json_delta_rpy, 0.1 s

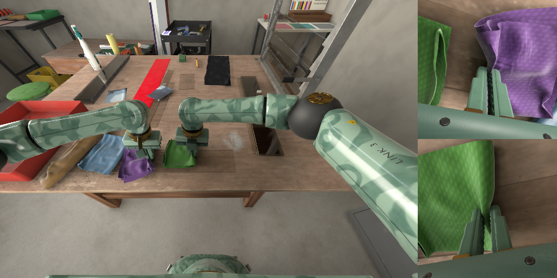R 506 66 26, -1 9 -100, 0 -100 -9, 10. L 491 231 28, 0 9 -100, -8 99 9, 4. Base. Head 0 50. Camera 182 0 498, 64 0 -77, 0 -100 0

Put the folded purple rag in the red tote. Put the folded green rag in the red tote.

{"right": {"position": {"x": 0.1, "y": 1.6, "z": 6.8}, "grip": 0.05}, "left": {"position": {"x": 0.0, "y": 1.6, "z": 6.8}, "grip": 0.00}}
